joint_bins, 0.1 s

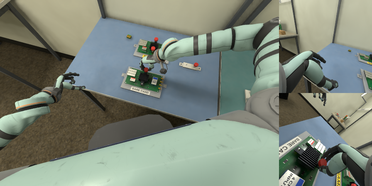R joints 64 62 -88 109 64 -33 33, 437 -149 61, -2 0 -100, 61 79 -1, 15, tips 8 26 104, 20 53 104, 4 54 105. L joints 7 63 -34 130 23 -42 119, 402 183 130, 23 -73 -65, -95 -31 0, 42, tips 13 -2 104, 13 -77 105, 5 -36 62. Torso joints 304. Base. Head -14 63. Camera 87 -15 609, 37 -11 -92, -24 -97 2

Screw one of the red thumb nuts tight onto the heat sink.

112 121 145 137 106 87 189 2 128 128 128 128 128 128 128 128 128 128 128 128 128 128 128 128 133 128 128 128 128 128 128 128 128 128 128 128 128 128 128 128
